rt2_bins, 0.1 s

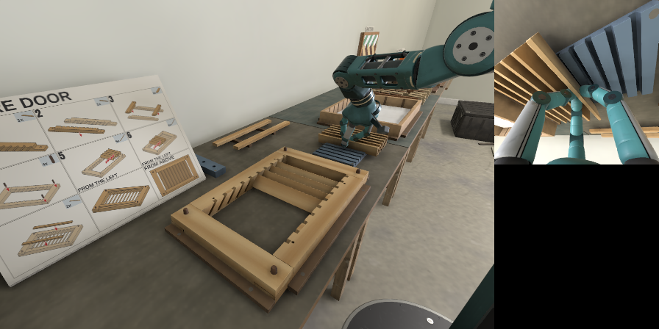R 271 -381 39, 9 -35 -93, 100 3 9, 2, tips 0 -7 150, 12 7 153, -6 3 150. Base. Camera 475 393 357, 15 -86 -48, -99 -16 -2

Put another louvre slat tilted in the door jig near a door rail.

0 128 128 128 128 128 128 255 128 128 128 129 129 129 128 127 128 128 128 128
